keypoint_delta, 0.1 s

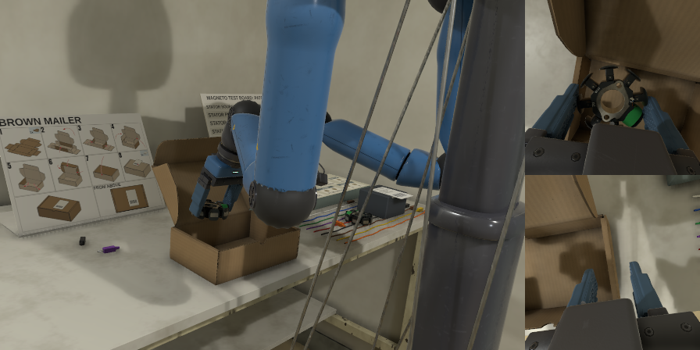R 72 345 1161, -27 93 26, 69 0 72, 44. L -84 336 1051, -28 94 20, 69 5 72, 84. Base. Camera 467, 2 23 97, 100 -9 0

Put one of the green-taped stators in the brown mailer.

R500500500 L504506508494499494507501509 B500500500
